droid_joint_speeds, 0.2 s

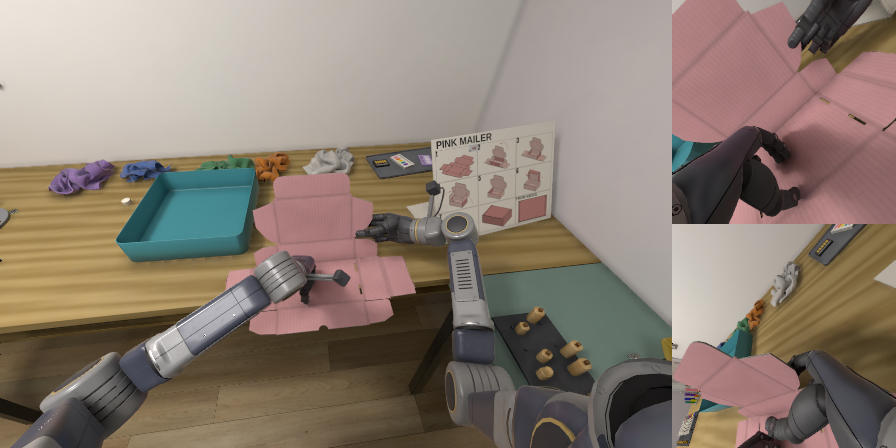R joints 25 31 -8 74 64 -77 40, 595 -165 110, 7 98 -17, 88 -14 -45, 55, tips 15 11 124, 24 80 126, 7 83 126, -10 40 67, -21 39 60. L joints 18 48 -77 92 19 -78 53, 501 -14 17, -1 -1 -100, -98 22 1, 42, tips 15 -18 125, 23 -74 125, 6 -76 125, -10 -40 66, -21 -39 59. Torso joints 537. Base. Head -10 43. Camera 110 -14 603, 71 -13 -69, -18 -98 0

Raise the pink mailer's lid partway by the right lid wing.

[0.08, -0.40, 0.10, 0.32, 0.31, 0.11, -0.81, 0.45, 0.000, 0.000, 0.000, 0.000, 0.000, 0.000, -0.002, -0.007, -0.003, 0.000, 0.000, 0.000, 0.000, 0.000, 0.000, 0.00, 0.00, 0.00, 0.00, 0.00, 0.00, 0.00, 0.47, 0.002, 0.004, -0.005, 0.000, -0.008, -0.002, 0.000, 0.000, 0.000, 0.000, 0.000, 0.000, 0.000, 0.000, 0.000, 0.000, 0.000, 0.000, 0.00, 0.00, 0.00]
